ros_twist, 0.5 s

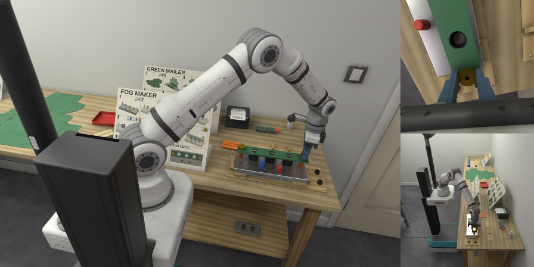R 420 -519 102, 0 0 -100, 99 -16 0, 27. Base. Camera -433 -248 734, 81 15 -57, 20 -98 3

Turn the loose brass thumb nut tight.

twist: {linear: {x: 0.000, y: 0.000, z: -0.001}, angular: {x: 0.00, y: 0.00, z: -1.34}}
gripper: {position: 0.000}
cmd_vel: {linear: {x: 0.000, y: 0.000}, angular: {z: 0.000}}
